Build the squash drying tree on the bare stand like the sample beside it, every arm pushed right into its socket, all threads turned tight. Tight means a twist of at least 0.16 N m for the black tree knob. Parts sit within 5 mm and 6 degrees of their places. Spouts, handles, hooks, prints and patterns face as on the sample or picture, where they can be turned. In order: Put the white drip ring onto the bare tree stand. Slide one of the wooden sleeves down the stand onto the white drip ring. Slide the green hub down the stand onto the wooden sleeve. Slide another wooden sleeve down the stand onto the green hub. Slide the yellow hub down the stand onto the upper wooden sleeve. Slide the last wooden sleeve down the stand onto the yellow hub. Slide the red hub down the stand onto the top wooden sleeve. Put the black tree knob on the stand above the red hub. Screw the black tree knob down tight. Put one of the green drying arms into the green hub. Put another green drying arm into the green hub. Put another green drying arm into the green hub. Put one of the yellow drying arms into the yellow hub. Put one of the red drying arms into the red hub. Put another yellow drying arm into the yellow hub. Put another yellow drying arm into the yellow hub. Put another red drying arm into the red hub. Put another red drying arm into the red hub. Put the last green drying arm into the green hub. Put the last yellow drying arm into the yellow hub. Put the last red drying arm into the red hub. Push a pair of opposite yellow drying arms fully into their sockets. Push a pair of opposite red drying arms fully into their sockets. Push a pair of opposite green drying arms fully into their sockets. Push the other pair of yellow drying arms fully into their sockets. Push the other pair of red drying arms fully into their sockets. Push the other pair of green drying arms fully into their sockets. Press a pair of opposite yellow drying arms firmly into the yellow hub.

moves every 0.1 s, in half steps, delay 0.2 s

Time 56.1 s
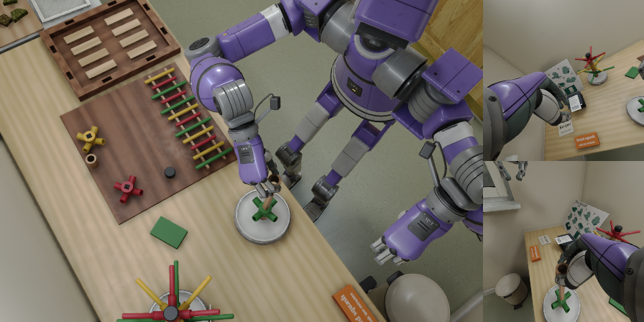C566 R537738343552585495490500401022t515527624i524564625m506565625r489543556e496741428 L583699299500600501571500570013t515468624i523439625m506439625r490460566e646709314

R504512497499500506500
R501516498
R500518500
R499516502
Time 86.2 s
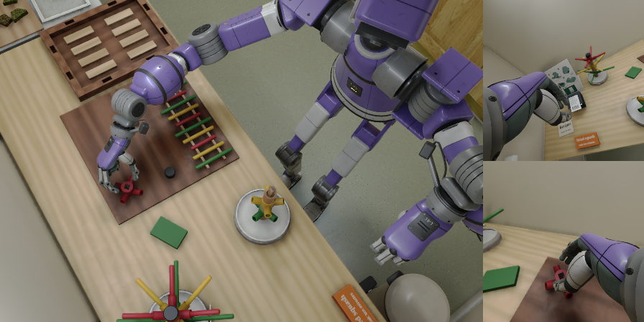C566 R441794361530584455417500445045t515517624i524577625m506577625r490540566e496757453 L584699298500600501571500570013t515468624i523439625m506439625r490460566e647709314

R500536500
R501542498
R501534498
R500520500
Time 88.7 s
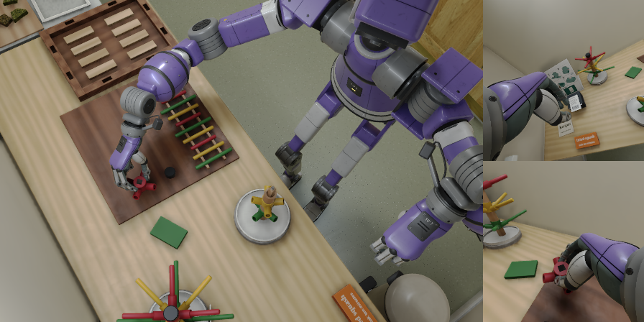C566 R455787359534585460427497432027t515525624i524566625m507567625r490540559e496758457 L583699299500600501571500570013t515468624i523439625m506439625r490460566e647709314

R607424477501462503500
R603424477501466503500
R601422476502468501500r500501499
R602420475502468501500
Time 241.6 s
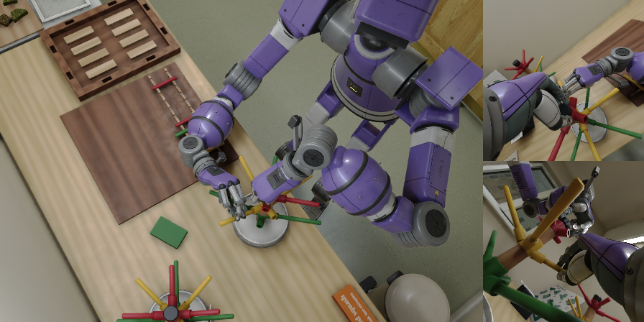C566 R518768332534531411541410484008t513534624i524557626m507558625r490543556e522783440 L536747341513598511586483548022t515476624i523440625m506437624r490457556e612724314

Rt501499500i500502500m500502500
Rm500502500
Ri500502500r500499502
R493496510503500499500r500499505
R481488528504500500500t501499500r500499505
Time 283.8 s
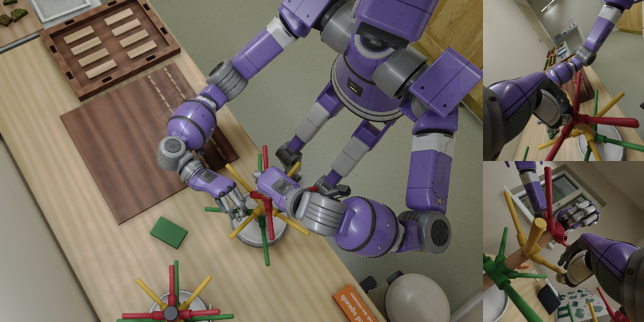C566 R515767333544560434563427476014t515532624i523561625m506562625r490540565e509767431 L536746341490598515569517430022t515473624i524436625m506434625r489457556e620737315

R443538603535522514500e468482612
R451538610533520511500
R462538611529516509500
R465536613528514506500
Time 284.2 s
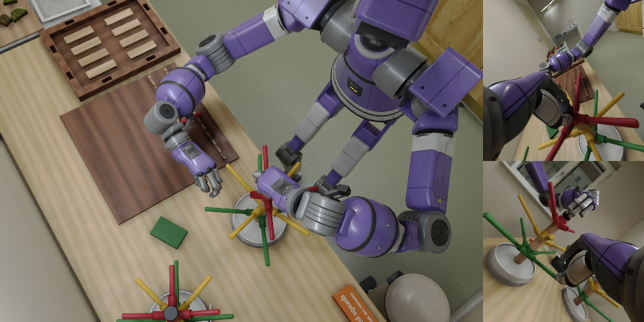C566 R499774352524581446563445446014t515532624i523561625m506562625r490540566e501765453 L536746341490598515569517430022t515473624i524436625m506434625r489457556e620737315

R469538615528512506500
R469538615527510505500
R470538616525508504500e506460591
R470536613523506503500e508456583
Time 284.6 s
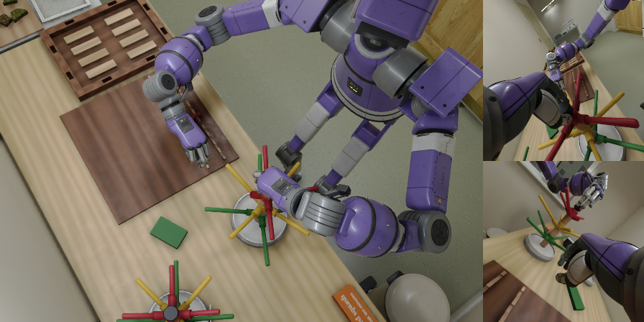C566 R492782377514591462559461429014t515532624i523561625m506562625r490540566e500760475 L536746341490598515569517430022t515473624i524436625m506434625r489457556e620737315

R471536602521504502500e509458568
R471534589520504501500
R475534577517504502500
R479532561514502503500
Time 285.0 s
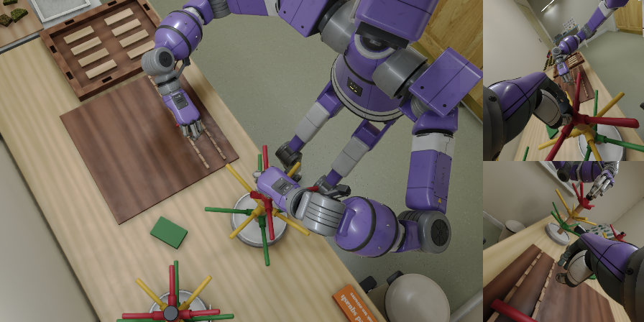C566 R485790402510597477556475421014t515532624i523561625m506562625r490540566e501752492 L536746341490598515569517430022t515473624i524436625m506434625r489457556e620737315

R484528543511502501500
R489524526508502502500
R493516512
hold
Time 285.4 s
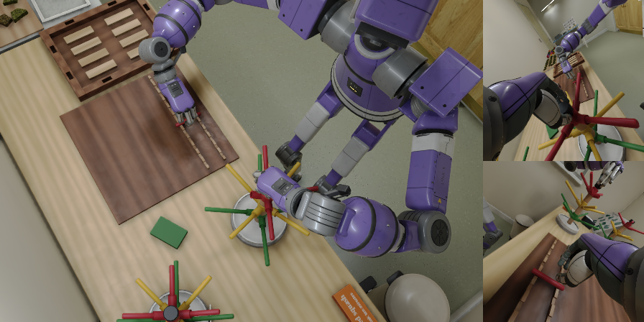C566 R481796416508599486554484418014t515532624i523561625m506562625r490540566e503747499 L536746341490598515569517430022t515473624i524436625m506434625r489457556e620737315

hold
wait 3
R499500497 Li497516494
hold
R499502497
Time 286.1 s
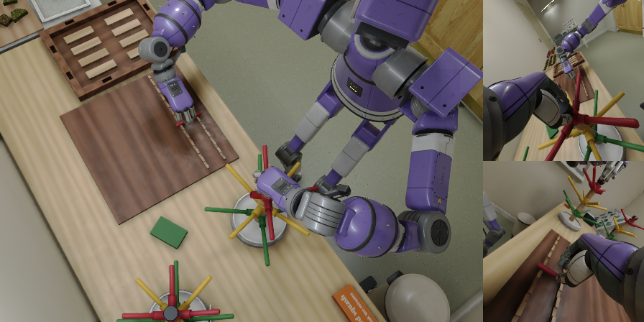C566 R480798417507599488554486417014t515532624i523561625m506562625r490540566e503747500 L536746341490598515569517430022t515473624i524436625m506434625r489457556e620737315

hold
hold
R500514500501502498500
R500526500
R500530500
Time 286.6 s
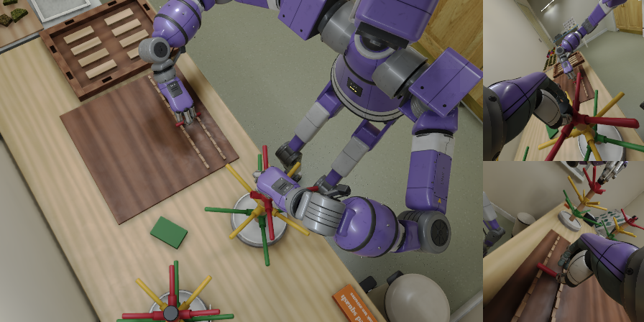C566 R480798417507599488554486417014t515532624i523561625m506562625r490540566e503747500 L536746341490598515569517430022t515473624i524436625m506434625r489457556e620737315

R500526500
R500516500
hold
hold
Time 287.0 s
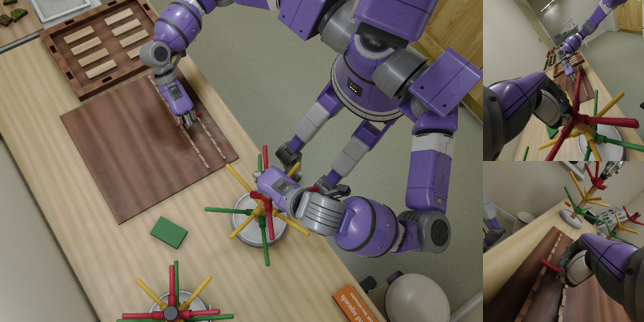C566 R480804418508599488553486417014t515532624i523561625m506562625r490540566e504749499 L536746341490598515569517430022t515473624i524436625m506434625r489457556e620737315

Rt500502500i501499500m500498500
Rt500504500i501497500m500496500
Rt500504500
Rt500504500i500496500m500496500
Rt500499500i500496500m500501500
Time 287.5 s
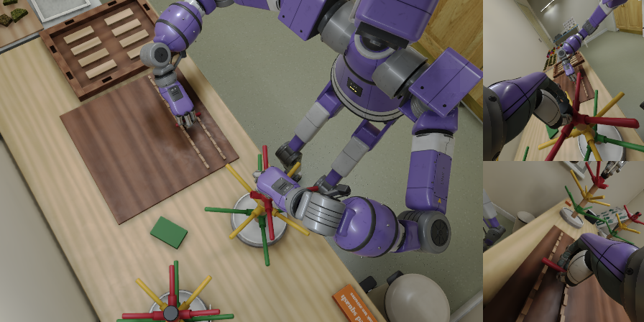C566 R480804418508599488553486417010t515534624i524560625m506559625r490540566e504749499 L536746341490598515569517430022t515473624i524436625m506434625r489457556e620737315

Rt500501500i499500500m501500500
Rt501512496i499497498m500495498r500500499
Rt503523492i498492497m500490496r500500497
R499498497t503529487i498487495m499487494
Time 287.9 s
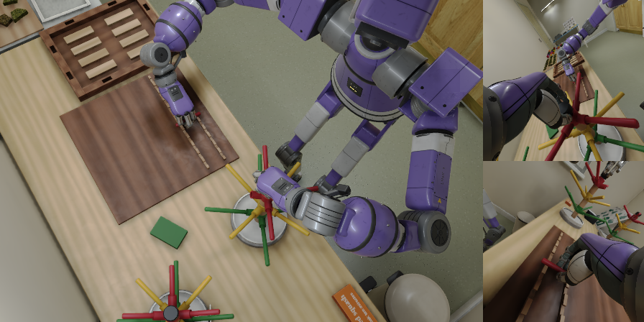C566 R480804418508599488553486417009t515534625i524558625m506559625r490540566e504749499 L536746341490598515569517430022t515473624i524436625m506434625r489457556e620737315

R500478496t503527488r500500497
R500454491496500498500t503527488m499487494r500500497
R507434470480504494500m499487493
R517424446466508491500r500500497
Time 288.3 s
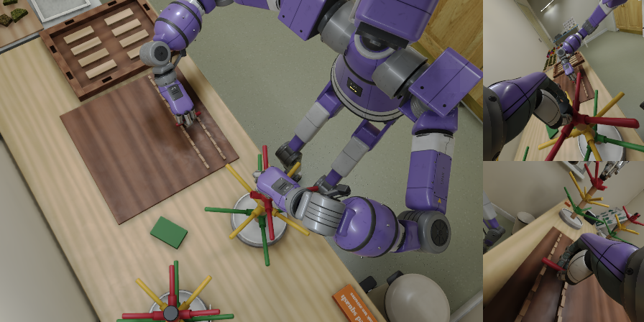C566 R480801417508599488553486417005t515537624i524557625m507558625r490540563e504749499 L536746341490598515569517430022t515473624i524436625m506434625r489457556e620737315

R526420430456510488500
R530418421452510488500r500501497e509518500
R532420418450512487500e510528494
R534424418453512491500
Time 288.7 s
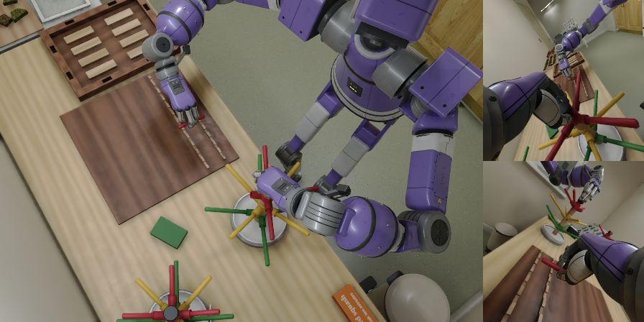C566 R485784405513592463547462420005t515537624i524557625m507558625r490540559e505748500 L536746341490598515569517430022t515473624i524436625m506434625r489457556e620737315

R538426416452514493500r500501498
R541426411451514494500
R540432408454514496500
R539438405457514500500e511560440
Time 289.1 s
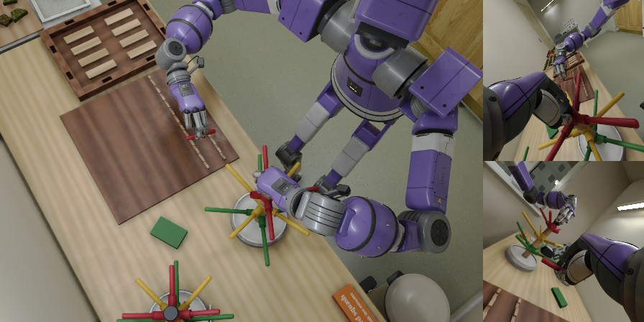C566 R492767386513573433537433435005t515537624i524557625m507558625r490542557e507756498 L536746341490598514569517430022t515473624i524436625m506434625r489457556e620737315

R540448399461514502500e513560428
R540458399461512504500e518562415 Lm500513495
R542468400465510506500
R537480409469510506500
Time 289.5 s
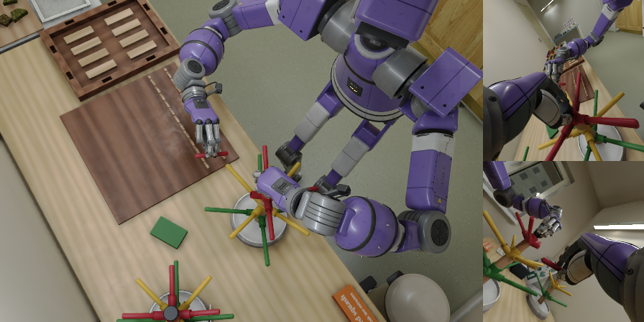C566 R501754365505550413531417454005t515537624i524557625m507558625r490542556e510769486 L536746341490598514569517430022t515473624i524436625m506434625r489457556e620737315

R533488420477508506500
R530498434482506504500
R527504453486504504500
R524510467489504503500
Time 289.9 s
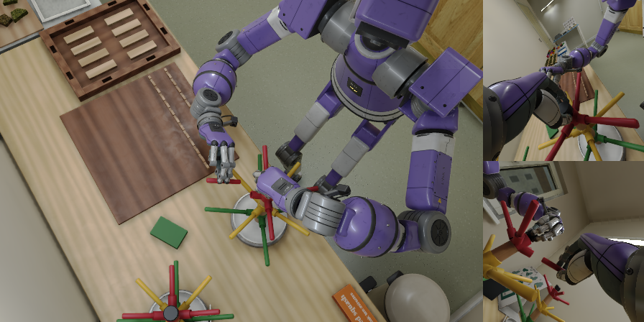C566 R508749347498531405533410470005t515537624i524557625m507558625r490542556e516780467 L536746341490598514569517430022t515473624i524436625m507434625r489457556e620737315

R515506485
R506504494498500499500
hold
hold
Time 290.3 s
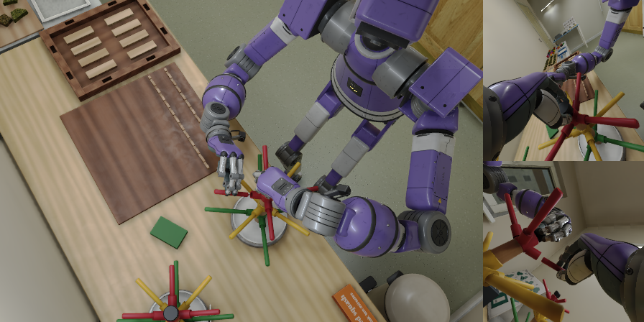C566 R512749341495524403534409475005t515537624i524557625m507558625r490542556e523786458 L536746341490598514569517430022t515473624i524436625m507434625r489457556e620737315

hold
hold
R498502499
hold
R498502499t504526489m498486493r500501500
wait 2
R502502501e496498507
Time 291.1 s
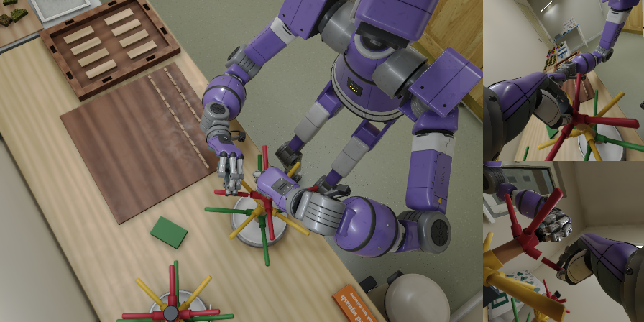C566 R512750341496524403534409476005t515537624i524557625m507558625r490542556e524786458 L536746341490598514569517430022t515473624i524436625m507434625r489457556e620737315

R505502503499502497500
R508504502
R507504499
R507504499
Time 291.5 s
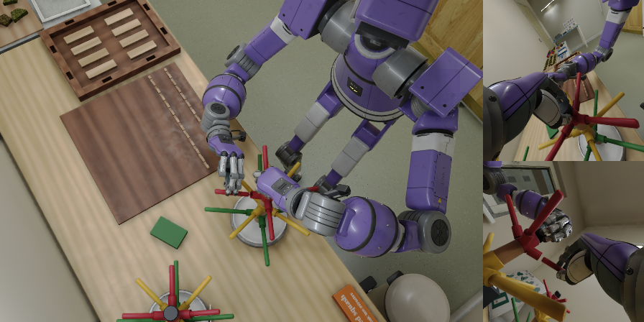C566 R513750341496524403533409476005t515537624i524557625m507557625r490543556e523786459 L536746341490598514569517430022t515473624i524436625m507434625r489457556e620737315

R507504499
R505502498
hold
hold
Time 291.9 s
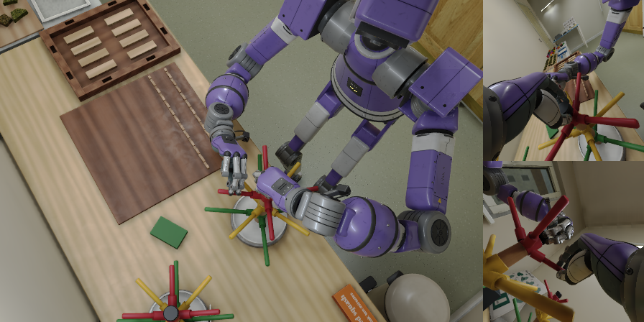C566 R515751342495524403532409476005t515537624i524557625m507557625r490543556e525787460 L536746341490598514569517430022t515473624i524436625m507434625r489457556e620737315

hold
R505504498
R512506499
R513506500
R513506500
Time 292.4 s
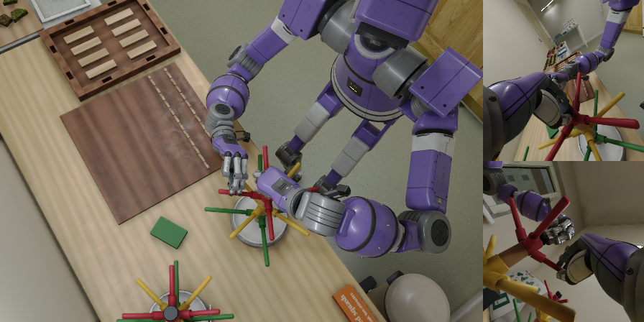C566 R515751341495524403532409476005t515537624i524557625m507557625r490543556e525787460 L536746340490598514569517430022t515473624i524436625m507434625r489457556e620737315

hold
hold
R508504498
hold
Rt504520492i498490496m499490495 Lt501480494i498512496m499509497
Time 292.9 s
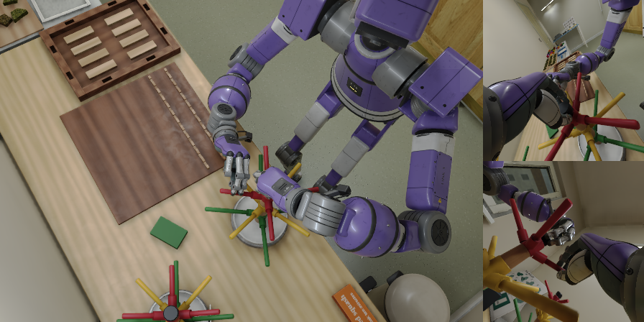C566 R516751342494524403532408476005t515537624i524557625m507557625r490543556e526788460 L537746340491599514569517430022t515473624i524437625m507435625r489457556e620737315

Rt501507498i499497499m500496499 Lt500493499i499504499m500503499
Rt500499500i500501500m500501500 Lt500501500i500499500m500499500
Rt500499500i500501500m500501500 Lt500501500i500498500
Rt501499500i500502500m500502500 Lt500501500i500498500m500498500
Rt501498500i500502500m500502500 Lt500502500i500498500m500498500
